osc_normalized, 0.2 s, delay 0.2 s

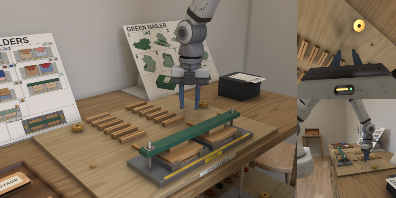R 541 -115 867, 0 0 -100, -89 -46 0, 34. Base. Camera 101 644 1191, 59 -74 -33, -79 -62 -2

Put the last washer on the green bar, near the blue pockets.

[-0.116, 0.074, -0.002, -0.001, -0.001, -0.115, 0.37, 0.000, 0.000, 0.000]
